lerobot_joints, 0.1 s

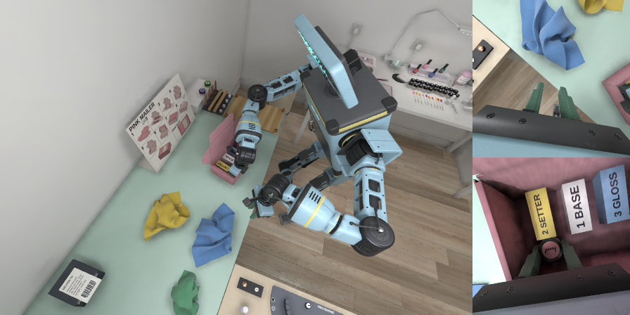R joints 109 -9 -100 65 73 -86 121, 528 75 19, 17 -18 -97, -70 -71 1, 40. L joints 129 67 -101 115 82 -77 47, 509 343 156, 27 -1 -96, -3 -100 0, 30. Torso joints 390. Base. Camera 701 658 1037, -16 -54 -82, -98 18 8
{"right_j1.pos": 109.1, "right_j2.pos": -9.1, "right_j3.pos": -100.1, "right_j4.pos": 64.8, "right_j5.pos": 73.1, "right_j6.pos": -86.1, "right_j7.pos": 121.2, "right_grip.pos": 36, "left_j1.pos": 129.3, "left_j2.pos": 67.4, "left_j3.pos": -100.6, "left_j4.pos": 114.7, "left_j5.pos": 82.3, "left_j6.pos": -76.9, "left_j7.pos": 46.8, "left_grip.pos": 27, "t1.pos": 390.1, "forward.pos": 0.0, "left.pos": 0.0, "turn_left.pos": 0.0}

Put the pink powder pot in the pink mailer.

{"right_j1.pos": 109.1, "right_j2.pos": -9.1, "right_j3.pos": -100.1, "right_j4.pos": 64.8, "right_j5.pos": 73.2, "right_j6.pos": -86.1, "right_j7.pos": 121.2, "right_grip.pos": 49, "left_j1.pos": 129.3, "left_j2.pos": 67.4, "left_j3.pos": -100.6, "left_j4.pos": 114.7, "left_j5.pos": 82.3, "left_j6.pos": -76.9, "left_j7.pos": 46.8, "left_grip.pos": 27, "t1.pos": 390.1, "forward.pos": 0.0, "left.pos": -0.1, "turn_left.pos": 0.0}
